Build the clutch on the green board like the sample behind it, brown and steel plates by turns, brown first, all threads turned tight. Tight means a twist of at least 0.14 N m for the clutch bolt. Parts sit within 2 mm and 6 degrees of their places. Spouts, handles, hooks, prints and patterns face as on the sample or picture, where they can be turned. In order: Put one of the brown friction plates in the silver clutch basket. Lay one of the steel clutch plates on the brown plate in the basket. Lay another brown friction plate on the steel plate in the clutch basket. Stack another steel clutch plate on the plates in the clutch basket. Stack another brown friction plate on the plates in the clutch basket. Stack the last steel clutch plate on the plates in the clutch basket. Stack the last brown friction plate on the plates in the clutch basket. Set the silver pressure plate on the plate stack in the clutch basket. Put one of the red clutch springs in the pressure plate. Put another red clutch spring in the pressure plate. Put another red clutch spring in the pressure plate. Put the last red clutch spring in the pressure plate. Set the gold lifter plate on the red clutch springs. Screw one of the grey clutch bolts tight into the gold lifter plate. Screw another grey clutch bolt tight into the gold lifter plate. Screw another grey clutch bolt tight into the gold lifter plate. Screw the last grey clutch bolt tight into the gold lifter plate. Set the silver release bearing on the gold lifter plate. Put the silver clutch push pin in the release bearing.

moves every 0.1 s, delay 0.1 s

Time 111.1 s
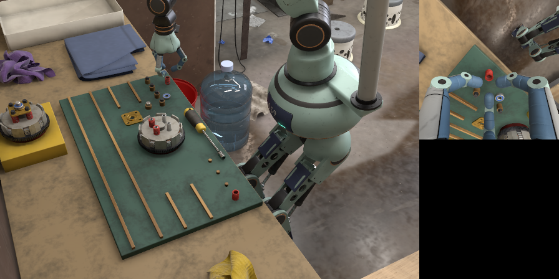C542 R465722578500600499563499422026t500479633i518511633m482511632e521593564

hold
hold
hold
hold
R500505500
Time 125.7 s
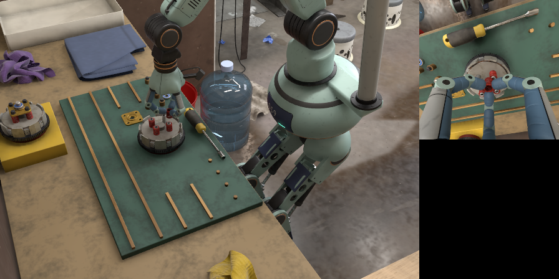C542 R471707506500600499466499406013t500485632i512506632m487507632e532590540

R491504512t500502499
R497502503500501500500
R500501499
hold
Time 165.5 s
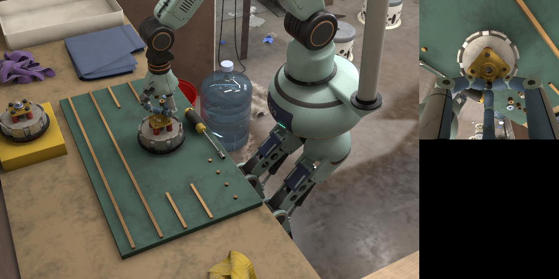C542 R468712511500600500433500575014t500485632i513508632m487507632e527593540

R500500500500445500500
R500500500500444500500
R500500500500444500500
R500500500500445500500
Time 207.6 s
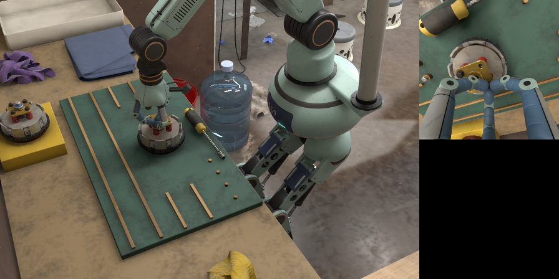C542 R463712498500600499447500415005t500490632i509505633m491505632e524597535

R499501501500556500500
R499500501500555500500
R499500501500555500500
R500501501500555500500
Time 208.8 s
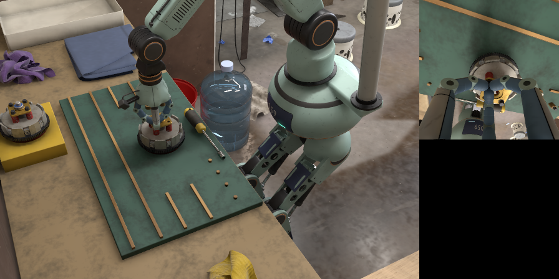C542 R463712498501600499492501600004t500490632i509505633m491505632e523597535

R500500500501532500500
hold
Rt500505497i490495492m509496493
R500500501500500500500t500504498i492496494m508497495
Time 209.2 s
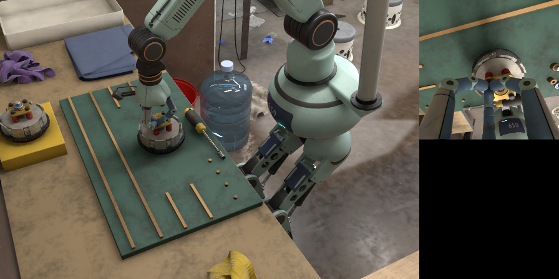C542 R463712498501600500530500595004t500490632i508505633m491505632e523597534

Rt500503498i494497495m506498496
R500501500500499500500t500501500i498499499m502499499
R500501500500496500500t500499500i501501500m499501500
R500501500500485500500t500497500i503502500m497502500
R500501500500472500500t500495500i504502500m496503500
R500500500499459500500
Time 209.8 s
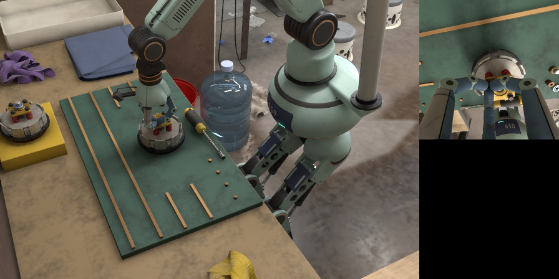C542 R463712498501600500521500598006t500489632i509505633m490505632e523597534

R500500500499450500500t500498500i503502500m498501500
R500500500500446500500i502501500
R500500500500445500500
R500500500500445500500
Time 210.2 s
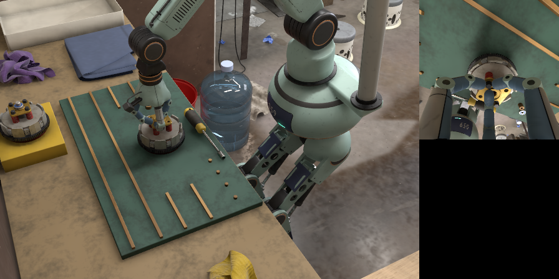C542 R463712498500600500452500588014t500485632i513508633m487507632e523597535

R500500500500445500500
R500500500499445500500
R500500500499445499500
R500500500500445500500
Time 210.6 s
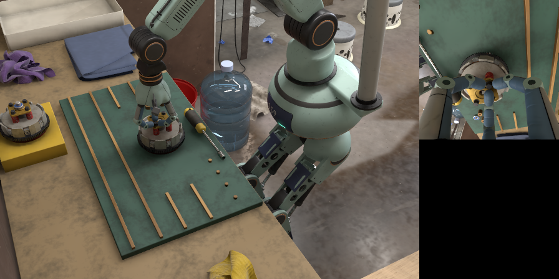C542 R463712498500600500403500524015t500485632i513508633m487507632e524597535

R500500500500445500500
R500500500500445500500
R500500500500444500500
R500500500500445500500
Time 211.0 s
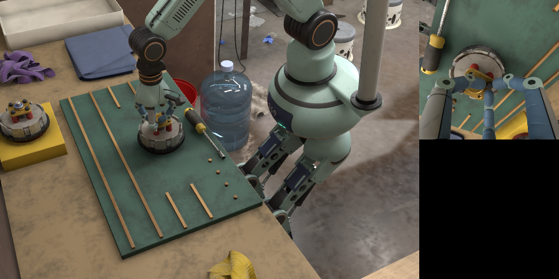C542 R463712498500600500417500445015t500485632i513508633m487507632e524597535

R500500500500445500500
R500500500500444500500
R500500500500445500500
R500500500500445500500
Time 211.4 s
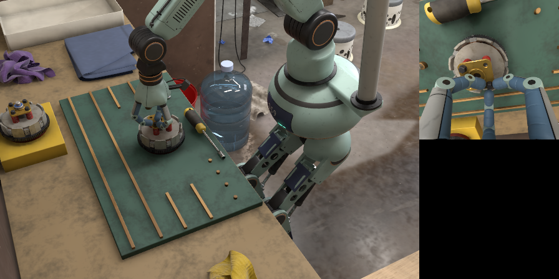C542 R463712498500600500485500401015t500485632i513508633m487507632e524597535

R500500500500445500500
R500500500500445500500
R500500500500445500500
R500500500500445500500
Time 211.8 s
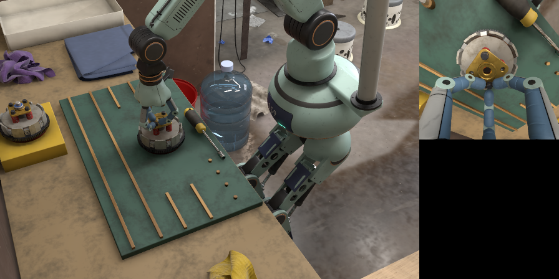C542 R463712498500600500562500422015t500485632i513508633m487507632e524597535

R500500500500444500500
R500500500500445500500
R500500500500449499500
R500500500500467500500
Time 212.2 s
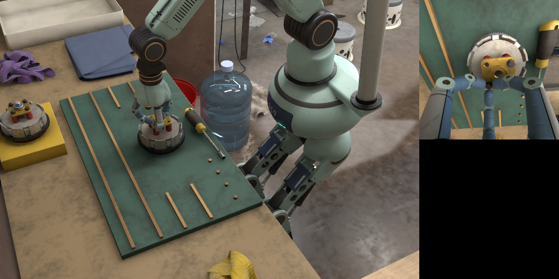C542 R463712498500600500600500492015t500485632i513508633m487507632e524597535

R500500500500488500500
hold
hold
R500500500500501500500t500505500i496497500m504498500
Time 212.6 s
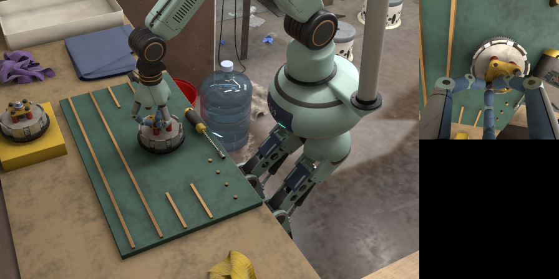C542 R463712498500600500598500522015t500485632i513508633m487507632e523597534

R500500500500504500500
R500500500500515500500t500505500i495498500m504498500
R500500500500528500500t500504500i495498500m504498500
R500500500500541500500t500499500i495498500m501500500
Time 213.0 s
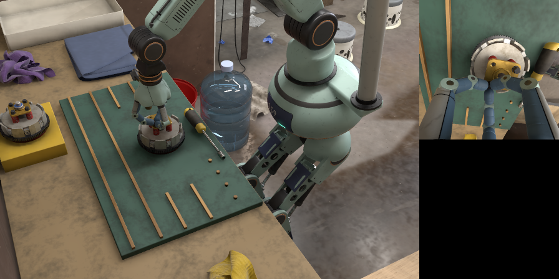C542 R463712498500600500599500512007t500489632i510505633m490506633e523597534

R500500501500550500500t500502498i496498497m504497497
R500501500500555500500t500503497i495497495m505497495
R499501500500556500500t500503498
R499501500500555500500m506496495
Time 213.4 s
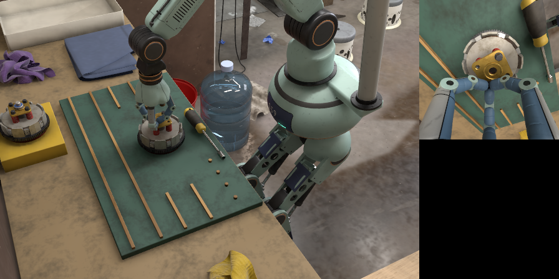C542 R463712498500600499577499437005t500489632i509505633m490506633e524597535

R500501500501556500500t500504498i494497495m506495495
R500500500501555500500i493496495m507494495
R499500500500555500500i493496494m508494494
R499500500500555500500t500505497i492495494
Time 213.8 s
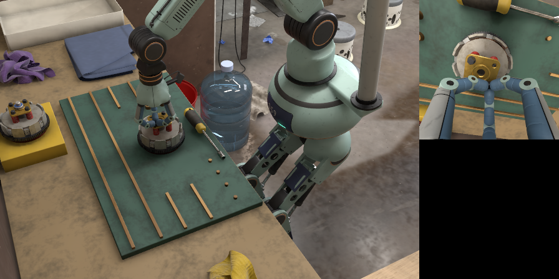C542 R463712498500600500506500400005t500490632i509505633m490505632e524597535

R499500501500556500500
R500500501500556500500t500506496i491494493m509495493
R500500501500555500500i490494492m510494492
R500500501500555500500
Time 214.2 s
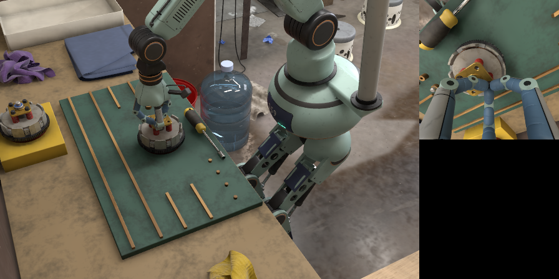C542 R463712498500600499430500429005t500490632i509505633m491505632e524597535

R500500501500555500500
R500500501501555500500
R500500501501555500500
R500500501500556500500
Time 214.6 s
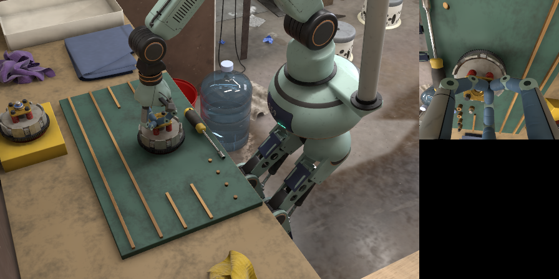C542 R463712498500600500400500503005t500490632i509505633m491505632e524597535

R500500501500556500500
R500500501500556500500
R500500501500555500500
R500500501500555500500
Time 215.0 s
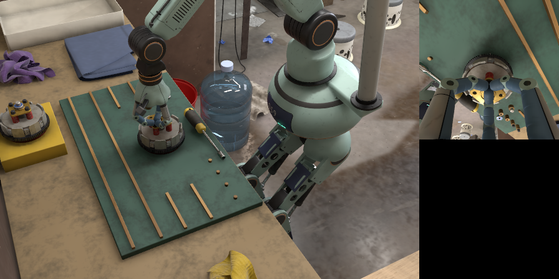C542 R463712498501600500435501576005t500490632i509505633m491505632e523597535

R500500501501555500500
R500500500501556500500
R500500500500552500500
R500500500500532500500
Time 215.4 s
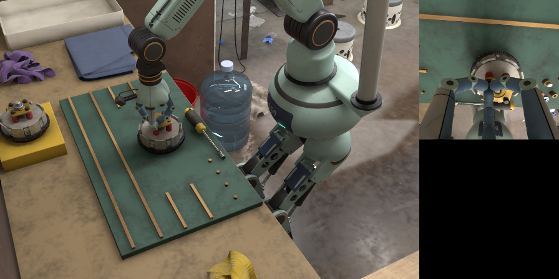C542 R463712498501600500512500599005t500490632i509505632m491505632e523597535

Rt500507495i490493491m510495492
R500500500500502500500
hold
hold
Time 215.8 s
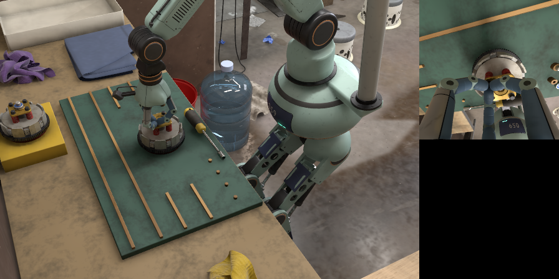C542 R463712498501600499531500595005t500490632i509505632m491505632e523597535

R500500500500498500500t500506496i493495494m508496494
R500500500500495500500t500502499i497498498m503499498
R500500500500485500500t500499500i501500500m499501500
R500500500500473500500t500496500i503502500m497502500
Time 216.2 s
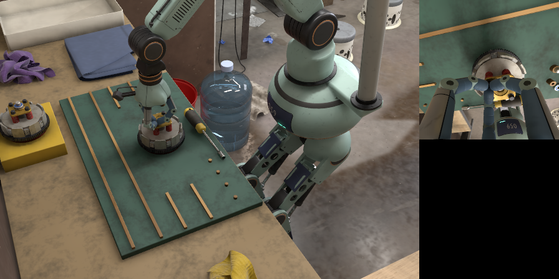C542 R463712498501600499525500597005t500490632i509505633m491505632e523597535

R500500500500460500500t500495500i504502500m496502500
R500500500500450500500i504502500
R500500500500446500500m498502500
R500500500500444500500
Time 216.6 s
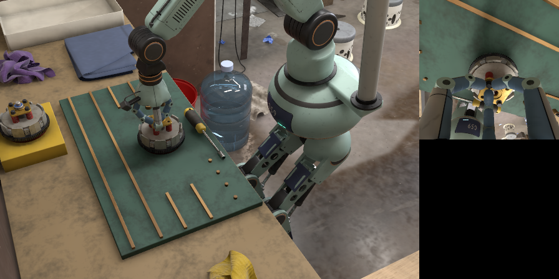C542 R463712498501600500472500596012t500485632i512507632m488506632e523597535

R500500501499444500500
R500500501499444500500
R500500500500445500500
R500500499500445500500
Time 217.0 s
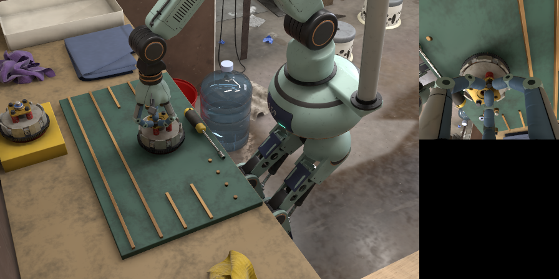C542 R463712498500600499406500534015t500485632i513507632m487508632e524597535

R500500500500445500500
R499500500500445500500
R499500500500446500500
R500500500500445500500
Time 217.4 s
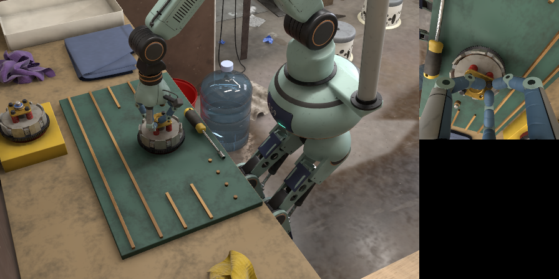C542 R463712498500600500411500454015t500485632i513507632m487508632e524597535

R501500500500445500500
R500500500500445499500
R500500500500444499500
R500500500500444500500
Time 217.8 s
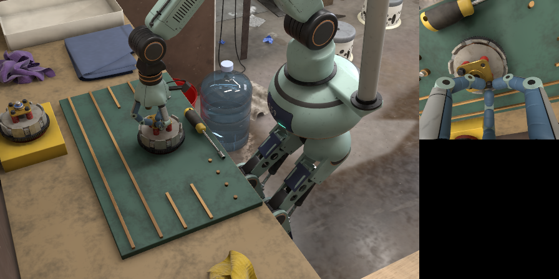C542 R463712498501600500474500403015t500485632i513507632m487508632e523597535

R500500500500445500500
R500500500500445500500
R500500500499444500500
R500500500499445500500
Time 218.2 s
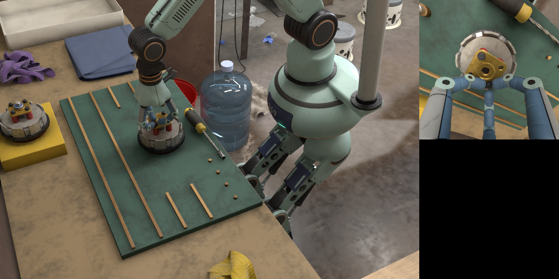C542 R463712498500600500554500416015t500485632i513507632m487508632e523597534

R500500500500445500500
R500500500500445500500
R500500500500444500500
R500500500500448500500
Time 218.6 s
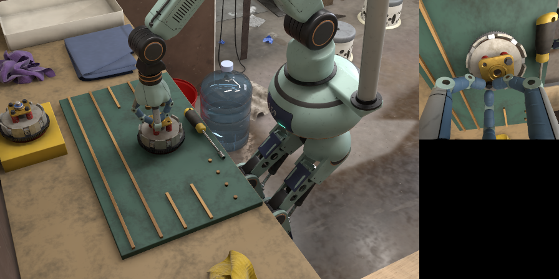C542 R463712498501600500596499472015t500485632i513507632m487508632e523597535

R500500500500468500500
R500500500500488500500
hold
hold
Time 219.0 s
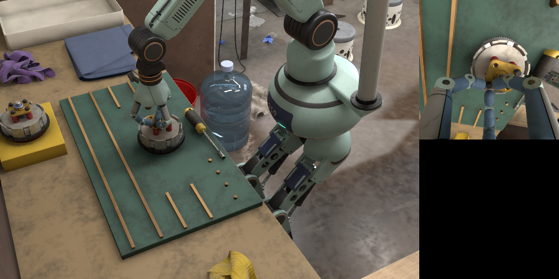C542 R463712498500600500597500522015t500485632i513507632m487508632e523597534

R500500500500502500500t500505500i496498500m504498500
R500500500500505500500
R500500500500515500500t500505500i496498500m504498500
R500500500500527500500t500504500i496498500m504497500
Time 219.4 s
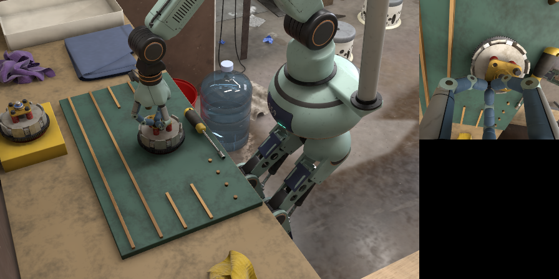C542 R463712498500600500599500516007t500489632i510506633m490506632e523597534

R500500500500541500500t500504500i496498500m504497500
R500501500500551500500t500501500i498499499m501499499
R500501500500555500500t500504497i494497495m506496495
R500501500500554500500t500506494i490494491m509494491
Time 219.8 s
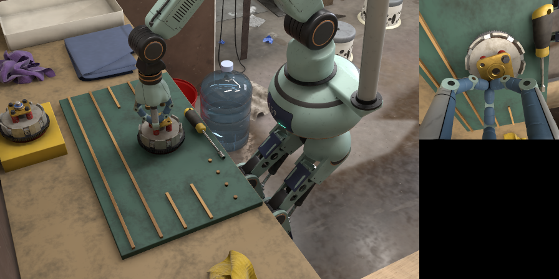C542 R463711498500600499589499454005t500490633i509505634m491506633e524597535

R500501500501555500500t500508494i489494491m511493491
R500501500501555500500
R500500500500556500500t500507495m511495492
R499500500500555500500
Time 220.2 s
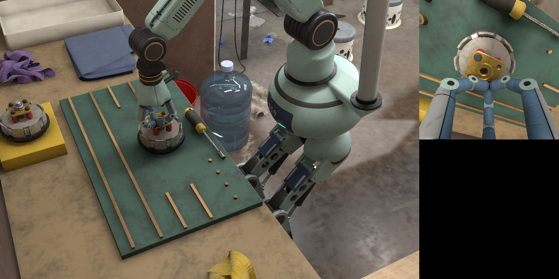C542 R463712498500600500526500403004t500490632i508506633m490505633e524597535

R499500500500556500500i490492492
R499500500500556500500
R499500500500555500500
R499500500500555500500
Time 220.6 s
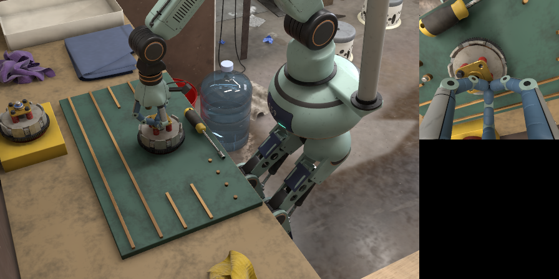C542 R463712498500600500446500416004t500490632i508506633m490505633e524597535

R499500501500555500500
R499500501500556500500
R500500501501556500500i490492491m511496492
R500500501501556500500
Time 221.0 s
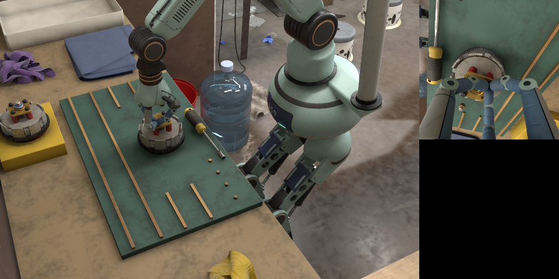C542 R463712498500600499402500483004t500490633i508506633m491505633e524597535

R500500501500555500500
R500500501500555500500
R500500501500555500500
R500500501501556500500
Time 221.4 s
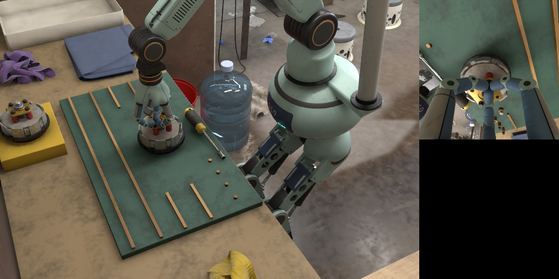C542 R463712498501600500421501561004t500490633i508505633m491505633e523597535

R500500501501555500500
R500500501500554500500
R500500501500556500500
R500500501500552500500i491492491m512497492
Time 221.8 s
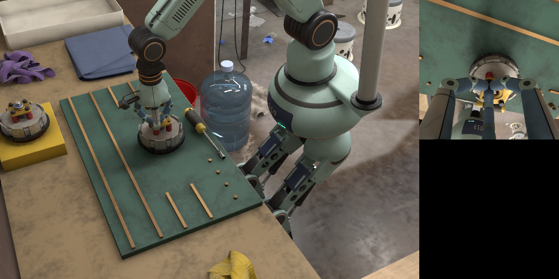C542 R463712498501600499491501600004t500490633i509505633m491505633e523597535

R500500500501533500500
hold
R499500501500502500500
Rt500507495m509496493
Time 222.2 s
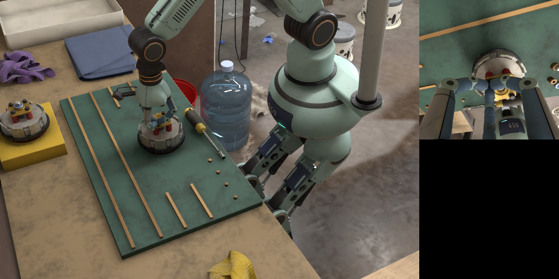C542 R463712498501600500530500595005t500489633i510505633m492506633e523597534

Rt500506496i492495494m508497495
R499500501500498500500t500502499i497498498m503499498
R499500501500495500500t500499500i501501500m499501500
R499500501500485500500t500497500i503502500m497502500
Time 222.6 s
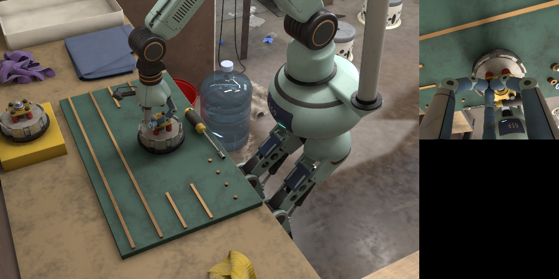C542 R463712498501600500529500596005t500489633i510504633m491506633e523597535

R500500500500474500500t500495500i505503500m495503500
R500500500500466500500
R500500500500461500500m497501500
R500500500499460500500i501501500
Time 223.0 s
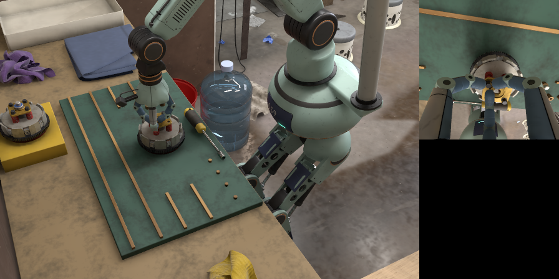C542 R463712498500600500488500599015t500485633i514507633m487508633e523597535

R500500500499461500500i500501500
R500500500500461500500
R500500500500463500500
R500500500500477500500
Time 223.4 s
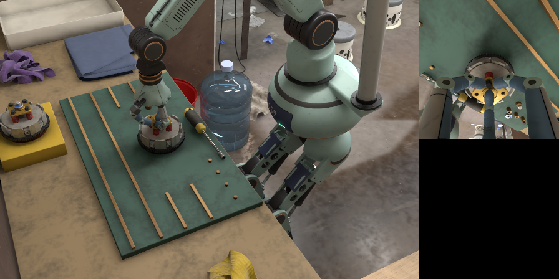C542 R463712498500600500435500576016t500484633i514508633m486508633e524597535

hold
R500500500500499500500
hold
R500500500500499500500
R500500500500494500500
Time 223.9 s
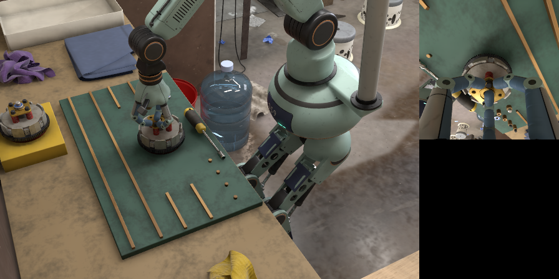C542 R463712498500600500425500566016t500484633i514508633m486508633e524597535

R500500500500489500500
R500500500500489500500
R500500500500491500500
R500500500500494500500
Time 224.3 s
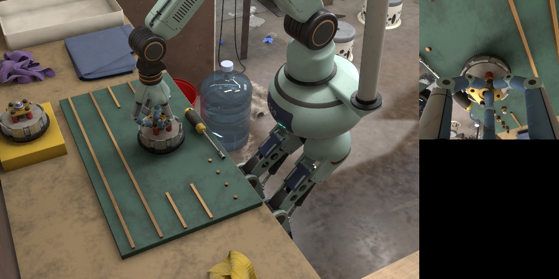C542 R463712498500600500417500556016t500484633i514508633m486508633e524597535

hold
hold
Rt500506500i495498500m504497500
hold
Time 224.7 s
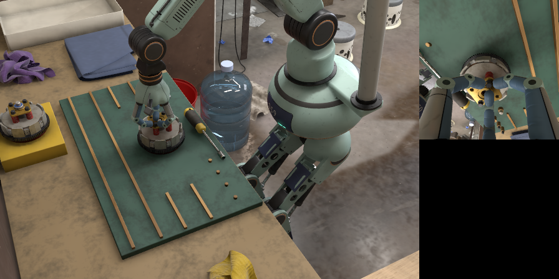C542 R463712498500600500414500552016t500484633i514508633m486508633e524597535

Ri495497500m504497500
Rt500505500i495497500m505497500
Rt500500499i495497500m505498500
R500500500i499499499m505498500
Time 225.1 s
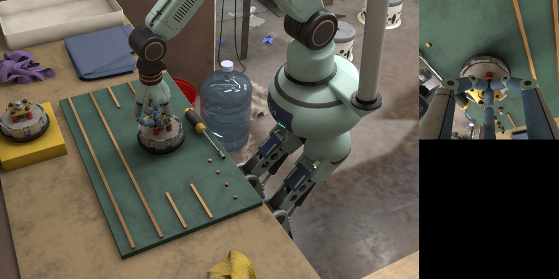C542 R463712498500600500415500552005t500490634i509505633m491505633e524597535

Rt500505496i494496495m505497496
Rt500513492i485492487m514492487
Rt500519486i478488477m521488477
Rt500515489i481489481m518489481
hold
Rt500516489i479487480m519488480
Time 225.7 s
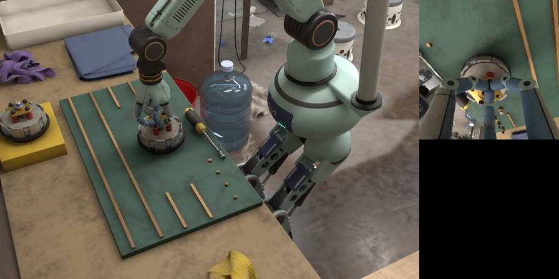C542 R463711498500600500415500552004t500490633i509506634m492505634e524597535

Rt500517487i477486477m521487477
Rt500516489i479488480m519488480
Rt500517487i477486477m521486476
R499501500500501500500t500520484i475485472m524485471
R499501500500508500500
R499501500500515500500
R499501500500518500500
R499501500500519500500
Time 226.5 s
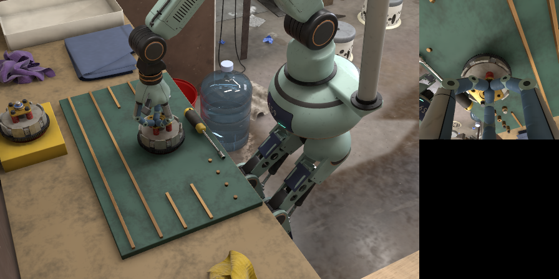C542 R463711498500600500421500561004t500490633i509506634m492505634e524597535

R499501500500519500500
R499501500500519500500
R499501500500518500500
R499501500501518500500
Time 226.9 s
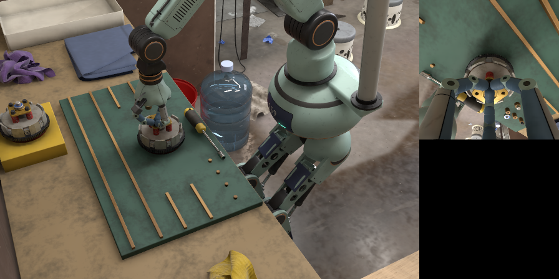C542 R464711498500600499440501580004t500490633i509506634m492505634e524597535

R499501500501517500500
R499501500500515500500t500519485m524484471
R499501500500514500500
R499501500500513500500
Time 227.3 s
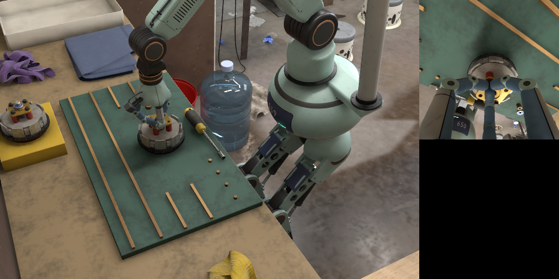C542 R464711498500600500460500592004t500490633i509506634m492505634e524597535

R499501500500512500500
R499501500500511500500
R499501500500510500500
R499501500500510500500
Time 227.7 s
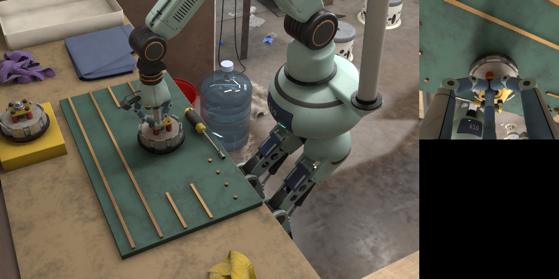C542 R464711498500600500476500597004t500490633i510505634m493505634e524597535

R499501500500510500500
R499501500500508500500
R499501500500505500500m523483470
hold
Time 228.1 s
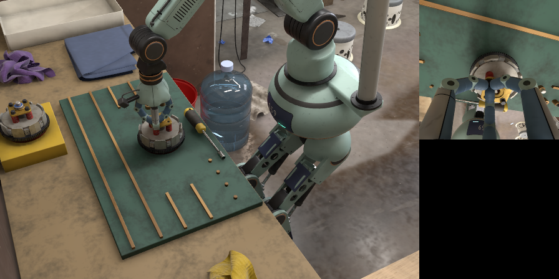C542 R464711498500600499488501599005t500490634i510505634m493506634e524597535

hold
Rt500511493i484492488m514490487
Rt500501500i499500500m501500500
Rt500498500i502501500m498501500
